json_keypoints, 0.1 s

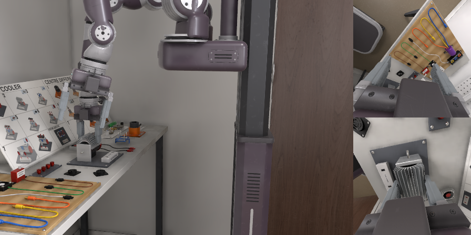R 422 -39 836, 0 0 -100, 100 -7 0, 55. L 311 301 979, 23 10 -97, 86 45 25, 94. Base. Camera -41 1166 1159, 12 -97 -19, -99 -12 1
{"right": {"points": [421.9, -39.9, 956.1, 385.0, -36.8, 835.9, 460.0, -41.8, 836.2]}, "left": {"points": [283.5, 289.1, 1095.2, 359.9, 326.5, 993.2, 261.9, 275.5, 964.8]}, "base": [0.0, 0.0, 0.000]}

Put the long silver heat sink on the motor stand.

{"right": {"points": [422.0, -38.7, 950.2, 390.0, -35.8, 830.1, 455.3, -40.2, 830.4]}, "left": {"points": [283.6, 289.2, 1095.1, 360.0, 326.7, 993.1, 262.0, 275.8, 964.7]}, "base": [-0.1, 0.0, 0.000]}
